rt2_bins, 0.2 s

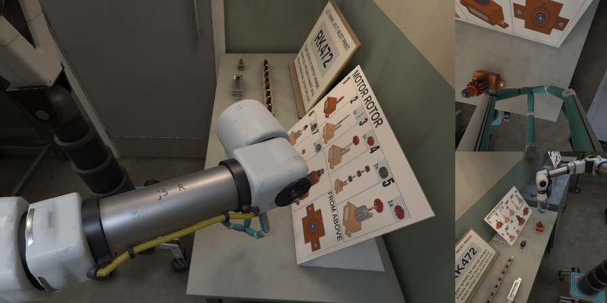R 510 -401 78, 0 0 -100, -43 -90 -1, 3, tips 0 -7 197, 7 5 198, -7 3 197. Base. Camera 463 -639 610, 4 66 -75, 100 -9 -3

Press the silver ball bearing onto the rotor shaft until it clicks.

0 125 156 148 127 129 114 245 128 128 128 128 128 128 128 128 128 128 128 128
